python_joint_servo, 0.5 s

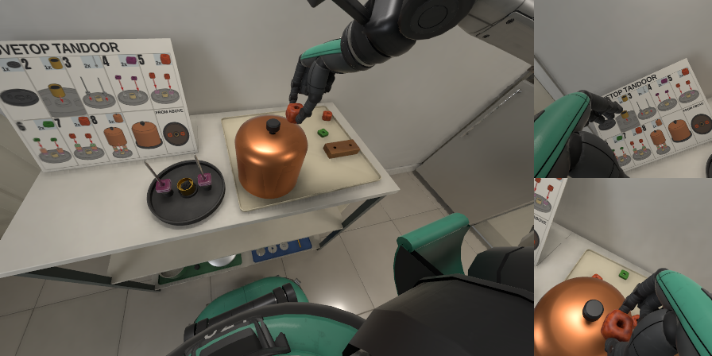R joints 114 83 -81 140 80 -77 70, 419 -203 238, 3 22 -97, 99 -12 0, 18, tips 15 23 124, 15 67 125, 7 45 63, -10 43 56, -22 42 51. L joints 105 104 -52 139 96 -65 45, 396 271 365, 34 -25 -91, -94 0 -35, 96, tips 15 12 123, 21 -106 124, 4 -106 125, -13 -107 122, -28 -104 102. Torso joints 206. Base. Camera 147 -28 443, 53 -24 -81, -34 -94 6
right.servo_j([1.992, 1.441, -1.422, 2.436, 1.388, -1.349, 1.227])
right.gripper.move(0.018)
right.move_thumb(0.015, 0.023, 0.124)
right.move_index(0.015, 0.067, 0.125)
right.move_middle(0.007, 0.045, 0.063)
right.move_ring(-0.010, 0.043, 0.056)
right.move_little(-0.022, 0.042, 0.051)
left.servo_j([1.825, 1.812, -0.903, 2.423, 1.679, -1.135, 0.785])
left.gripper.move(0.096)
left.move_thumb(0.015, 0.012, 0.123)
left.move_index(0.021, -0.106, 0.124)
left.move_middle(0.004, -0.106, 0.125)
left.move_ring(-0.013, -0.107, 0.122)
left.move_little(-0.028, -0.104, 0.102)
torso.move(0.206)
base.move(0.000, 0.000, 0.000)

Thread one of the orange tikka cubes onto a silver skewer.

right.servo_j([2.093, 0.941, -1.484, 2.299, 1.339, -1.461, 1.579])
right.gripper.move(0.003)
right.move_thumb(0.016, 0.033, 0.122)
right.move_index(0.017, 0.056, 0.123)
right.move_little(-0.022, 0.041, 0.051)
left.servo_j([1.840, 1.812, -0.914, 2.423, 1.681, -1.139, 0.784])
